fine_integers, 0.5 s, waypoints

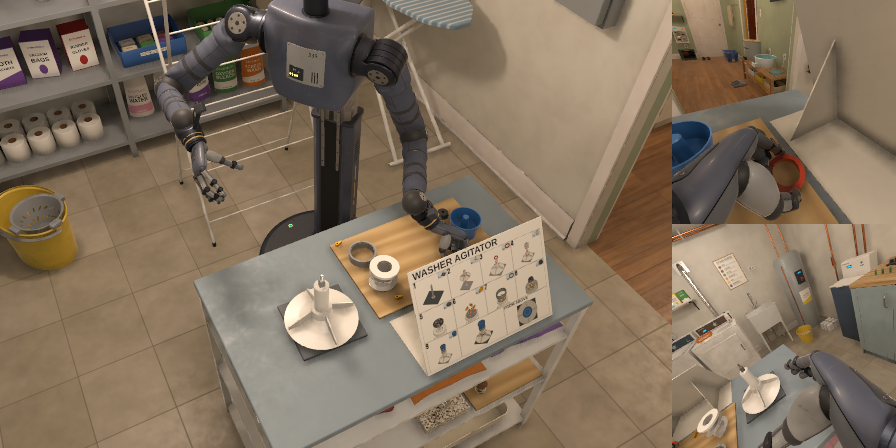R 503 -34 290, -12 88 -47, 99 13 0, 96, tips 15 -12 123, 21 106 124, 4 106 125, -13 107 122, -28 104 102. L 305 583 46, 51 39 -77, 61 -80 0, 31, tips 16 -20 124, 16 -88 128, 6 -44 65, -10 -41 58, -21 -41 53. Base. Camera 1506 731 1455, -62 -28 -73, -43 90 2
50339,-3390,28964,-14381,-16400,-8640,9600,1497,-1205,12306,2109,10566,12423,397,10634,12532,-1252,10670,12162,-2814,10437,10222,30456,58318,4600,-26185,-8834,-9556,3109,1600,-1961,12425,1556,-8751,12825,639,-4389,6493,-967,-4070,5802,-2135,-4085,5284,0,0,0

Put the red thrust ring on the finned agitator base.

50330,-3425,28974,-14379,-16400,-8645,9600,1492,-1200,12307,2112,10562,12425,393,10631,12533,-1256,10666,12164,-2816,10434,10224,38834,51000,12099,-28430,-3754,-10498,1512,1592,-3090,12188,1547,-7760,12696,638,-4493,6282,-1022,-4342,5567,-2150,-4210,5111,-3,1,1
